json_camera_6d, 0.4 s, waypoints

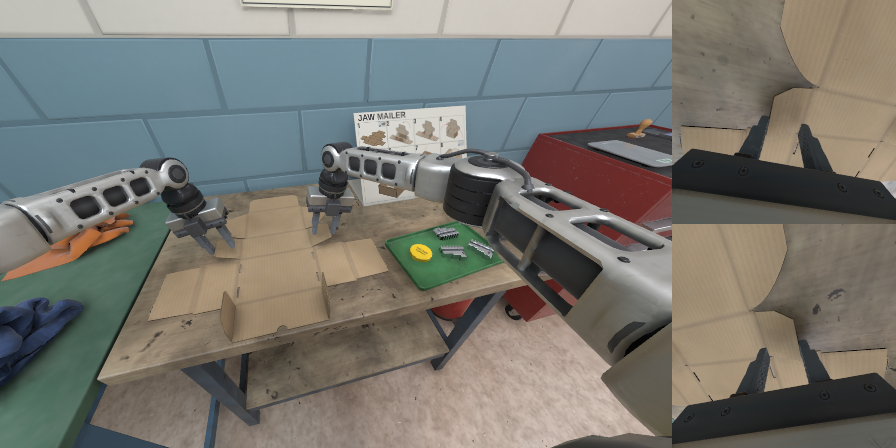R -33 15 622, -18 78 59, 95 0 30, 42. L -294 56 573, 18 73 66, 95 -30 7, 42. Base. Head -13 39. Camera 445, 0 -77 -63
{"right": {"position": [-0.033, 0.015, 0.622], "rotation": [-0.234, -0.622, 0.747, 0.955, -0.003, 0.297], "gripper": 0.042}, "left": {"position": [-0.294, 0.056, 0.573], "rotation": [-0.245, -0.617, 0.748, 0.952, -0.299, 0.065], "gripper": 0.042}, "base": [0.000, 0.000, 0.000], "head": [-0.235, 0.688]}

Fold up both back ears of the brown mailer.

{"right": {"position": [-0.074, -0.002, 0.594], "rotation": [-0.243, -0.619, 0.747, 0.911, 0.119, 0.395], "gripper": 0.024}, "left": {"position": [-0.252, 0.026, 0.561], "rotation": [-0.238, -0.618, 0.750, 0.913, -0.407, -0.045], "gripper": 0.024}, "base": [0.000, 0.000, -0.001], "head": [-0.233, 0.687]}
